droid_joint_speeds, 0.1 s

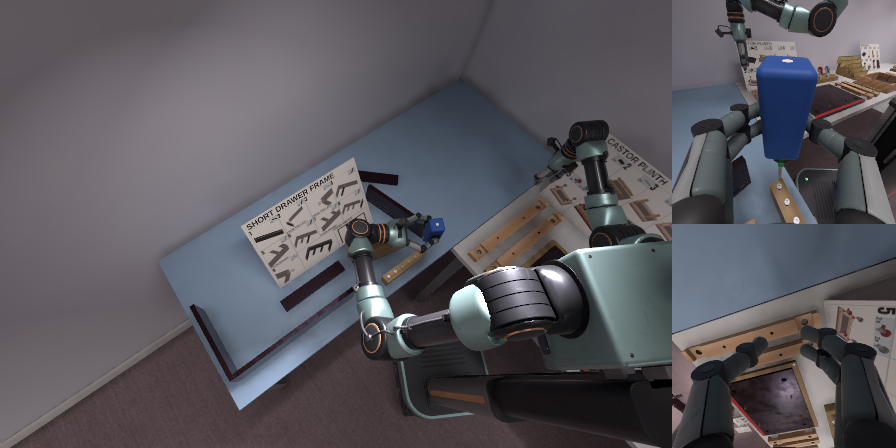R joints 26 0 82 -2 -109 74, 541 -244 187, -3 -3 -100, 27 -96 2, 36, tips 0 -27 145, 12 26 147, -12 26 147. L joints -9 32 87 113 -90 -11, 364 203 234, 0 -99 -16, -100 0 0, 35, tips 0 26 144, 12 -26 146, -12 -26 146. Torso joints 932. Base. Camera -9 544 1195, 41 -5 -91, -10 -100 1

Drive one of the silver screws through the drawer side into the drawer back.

[0.00, 0.00, 0.00, 0.00, 0.00, 0.00, 0.72, 0.000, 0.000, 0.000, 0.000, 0.000, 0.000, 0.000, 0.000, 0.000, 0.02, -0.07, -0.05, -0.07, -0.02, -0.02, 0.84, 0.000, 0.000, 0.000, 0.000, 0.000, 0.000, 0.000, 0.000, 0.000, 0.000, 0.000, 0.000, 0.00]
